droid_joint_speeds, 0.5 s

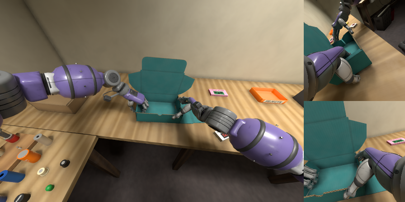R joints 46 55 -43 125 19 -51 104, 504 -131 67, 29 65 -70, 91 -42 0, 96, tips 14 -18 120, 24 110 122, 4 111 122, -12 112 118. L joints 110 37 -106 84 123 -47 -63, 515 74 33, 1 0 -100, 3 100 0, 36, tips 15 -21 124, 21 -72 125, 4 -73 125, -12 -72 121. Torso joints 440. Base. Head 0 46. Camera 162 0 474, 69 0 -72, 0 -100 0

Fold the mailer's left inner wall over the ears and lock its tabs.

[0.01, -0.03, -0.01, 0.00, -0.01, -0.02, 0.00, 0.00, 0.004, -0.001, -0.001, 0.000, 0.002, -0.003, 0.000, 0.002, 0.000, 0.000, 0.000, 0.000, -0.04, -0.03, -0.04, -0.05, 0.04, 0.05, -0.07, 0.62, 0.000, 0.000, 0.000, -0.002, 0.000, 0.001, 0.000, 0.000, 0.000, 0.000, 0.000, 0.000, 0.000, 0.000, 0.000, 0.000, 0.00, 0.00]
